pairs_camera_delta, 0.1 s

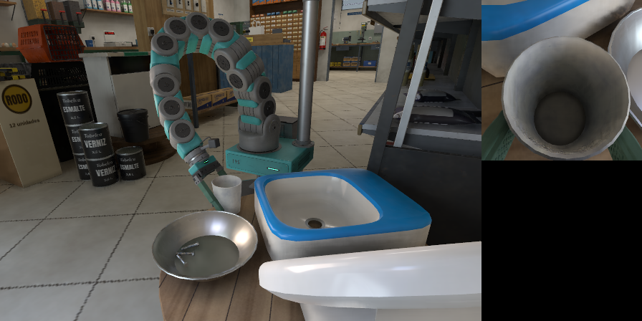R -35 116 772, 58 81 -8, -56 33 -76, 72. Camera 775, -3 -93 -37

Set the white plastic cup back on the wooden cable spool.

position x=+0 y=+11 z=+5 rotation rx=+0.2 ry=+0.0 rz=+0.4 grip=-3
